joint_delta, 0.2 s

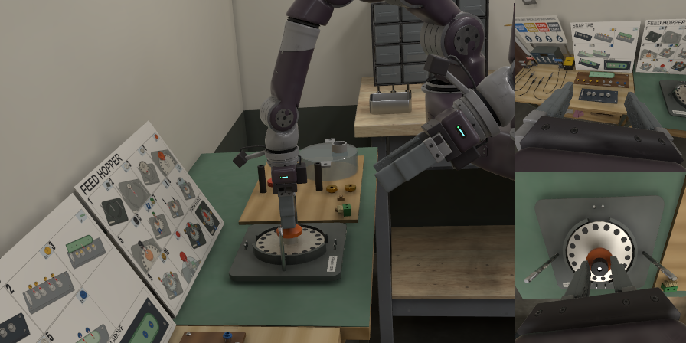R joints -8 40 31 88 1 21 -162, 452 -131 86, 0 1 -100, -19 -98 -1, 38. L joints 52 -6 38 123 102 52 13, 400 349 338, 85 -15 -50, -29 -93 -23, 94. Torso joints 784. Base. Camera 699 1215 678, -13 -93 -33, -98 18 -10

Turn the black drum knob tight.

R500500500499500502435500 B500500500
